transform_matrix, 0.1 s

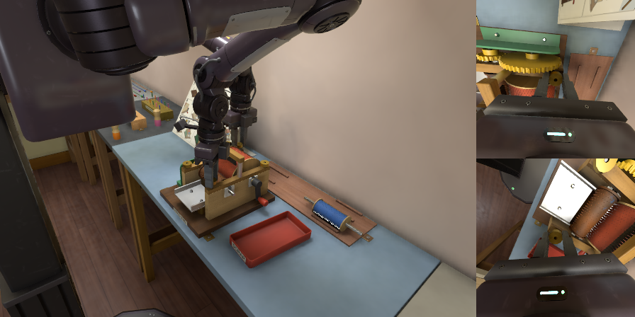R 317 -70 1009, -1 0 -100, 81 58 0, 25. L 515 61 1007, -1 0 -100, 100 0 -1, 25. Base. Camera -41 -611 1444, 55 67 -49, 78 -62 4
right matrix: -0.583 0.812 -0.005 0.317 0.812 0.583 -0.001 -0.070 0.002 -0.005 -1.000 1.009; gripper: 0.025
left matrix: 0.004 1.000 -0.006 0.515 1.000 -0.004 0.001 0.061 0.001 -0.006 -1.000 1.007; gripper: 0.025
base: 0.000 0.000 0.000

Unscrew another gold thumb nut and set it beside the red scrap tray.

right gripper: 0.017
left matrix: 0.003 1.000 -0.005 0.515 1.000 -0.003 0.001 0.061 0.001 -0.005 -1.000 1.009; gripper: 0.017
